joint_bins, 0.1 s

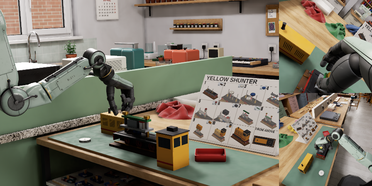R joints 23 4 113 8 -78 -12, 574 -154 158, 5 -2 -100, 99 -16 5, 30, tips 20 32 149, 31 80 150, 8 81 150, -13 49 79. Torso joints 787. Camera -829 -1331 532, 78 60 -17, 60 -80 -4

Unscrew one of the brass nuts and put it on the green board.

131 130 126 130 128 125 65 128 128 128 128 128 128 128 128 128 128 128 128 128
